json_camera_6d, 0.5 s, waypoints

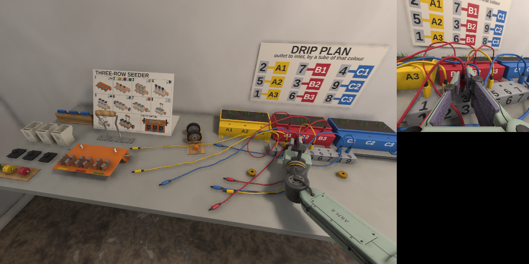R 404 45 718, 40 -52 75, 91 20 -35, 11. Base. Head 9 38. Camera 550, 0 -79 -62
{"arm": {"position": [0.404, 0.045, 0.718], "rotation": [-0.030, -0.827, -0.561, 0.914, 0.204, -0.350], "gripper": 0.011}, "base": [0.000, 0.000, 0.000], "head": [0.159, 0.665]}

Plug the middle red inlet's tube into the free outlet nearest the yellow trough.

{"arm": {"position": [0.406, 0.064, 0.736], "rotation": [-0.011, -0.850, -0.526, 0.915, 0.203, -0.348], "gripper": 0.000}, "base": [0.000, 0.000, 0.000], "head": [0.159, 0.665]}
